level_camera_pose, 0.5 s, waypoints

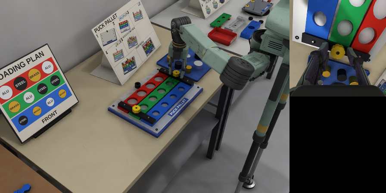R 163 912 1221, 0 100 0, -95 0 30, 45. Base. Camera 985, 1 66 75, 100 -1 0
R541728555500600500405500530045 B500500500

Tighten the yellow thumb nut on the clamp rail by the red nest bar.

R541728555500600500431500428045
